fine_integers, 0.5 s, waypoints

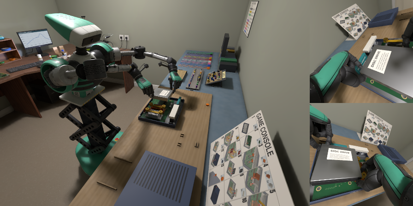R 512 57 111, 27 6 -96, 82 -54 19, 10, tips 12 28 124, 15 63 125, 7 45 62, -10 43 56, -22 41 51. L 634 168 108, -7 -28 -96, -70 70 -15, 5, tips 12 -34 124, 15 -63 125, 7 -45 62, -10 -43 56, -22 -42 51. Base. Camera 847 -775 644, -29 78 -55, 94 34 -1
51235,5738,11074,26653,14586,4051,1047,1217,2830,12418,1524,6261,12496,682,4493,6219,-1045,4331,5566,-2196,4140,5131,63380,16811,10785,11062,-27328,3532,523,1234,-3380,12352,1517,-6332,12495,670,-4472,6230,-1007,-4345,5576,-2181,-4162,5099,0,0,0

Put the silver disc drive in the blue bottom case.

51597,6018,10393,26635,14856,4170,0,1686,4549,11931,1809,4817,11993,681,4503,6223,-1068,4367,5534,-2152,4135,5137,62987,16382,10100,11198,-27261,3430,0,2016,-4796,11919,1711,-4947,12060,665,-4480,6232,-1019,-4375,5551,-2112,-4074,5182,1,4,-1
